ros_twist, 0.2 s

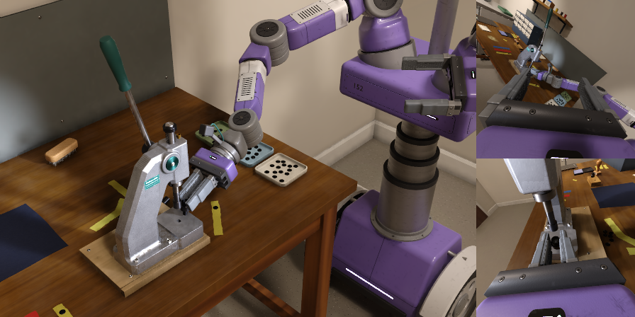R 772 -105 87, 93 13 -35, 14 -99 0, 20. L 462 199 361, 61 -79 -7, -72 -58 37, 94. Camera 1369 690 887, -56 -60 -57, -72 69 -2

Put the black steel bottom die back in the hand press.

right_twist: {linear: {x: 0.061, y: 0.009, z: -0.002}, angular: {x: 0.00, y: 0.00, z: 0.00}}
right_gripper: {position: 0.000}
left_twist: {linear: {x: 0.000, y: 0.000, z: 0.000}, angular: {x: 0.00, y: 0.00, z: 0.00}}
left_gripper: {position: 0.094}
